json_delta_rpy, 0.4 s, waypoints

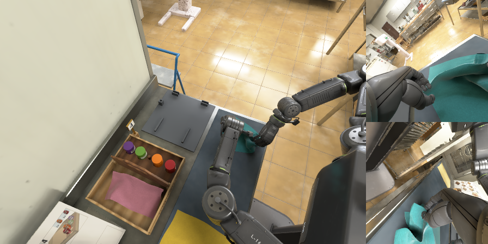R 304 -257 52, 31 2 -95, -10 100 -1, 0, tips 14 39 101, 17 50 105, 3 46 104, -11 43 102, -23 45 92. L 452 -251 51, 0 1 -100, -35 94 1, 15, tips 13 -28 103, 18 -54 105, 4 -57 105, -10 -57 102, -23 -59 92. Base. Camera 391 239 857, 29 -44 -85, -86 -51 -3

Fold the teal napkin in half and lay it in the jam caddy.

{"right": {"position": {"x": -0.5, "y": -0.1, "z": -0.6}, "rotation": {"roll": 0.2, "pitch": -0.4, "yaw": -0.1}, "thumb": {"thumb_x": -0.3, "thumb_y": 7.5, "thumb_z": -3.3}, "index": {"index_x": 0.2, "index_y": -10.5, "index_z": -3.3}, "middle": {"middle_x": 0.2, "middle_y": -1.7, "middle_z": -0.8}, "ring": {"ring_x": 0.0, "ring_y": 1.4, "ring_z": 0.0}, "little": {"little_x": 0.2, "little_y": 0.5, "little_z": 0.0}}, "left": {"position": {"x": 0.5, "y": 0.2, "z": -1.0}, "rotation": {"roll": -0.1, "pitch": 0.1, "yaw": 0.0}, "grip": 0.28, "thumb": {"thumb_x": -0.7, "thumb_y": 6.3, "thumb_z": 1.4}, "index": {"index_x": 0.0, "index_y": -2.4, "index_z": 0.8}, "middle": {"middle_x": 0.0, "middle_y": 1.4, "middle_z": 0.2}, "ring": {"ring_x": 0.0, "ring_y": -0.5, "ring_z": 0.0}, "little": {"little_x": 0.1, "little_y": 0.1, "little_z": 0.1}}, "base": {"forward": 0.1, "left": 0.2, "turn_left": 0.0}}
